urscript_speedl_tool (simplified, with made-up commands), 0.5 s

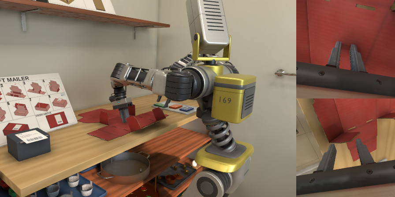R 88 291 1239, -31 91 26, -73 -41 55, 44. L -111 394 1216, 25 95 -20, -75 32 58, 20. Base. Camera 1274, 1 21 98, 100 -3 0

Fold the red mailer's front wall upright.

right: speedl(in_tool([-0.020, -0.133, 0.031, 0.74, 0.04, -0.06]), a=5)
right: rq_move(153)
left: speedl(in_tool([0.000, 0.000, 0.000, 0.00, 0.00, 0.00]), a=5)
left: rq_move(209)
set_base([0.000, 0.000, 0.000])
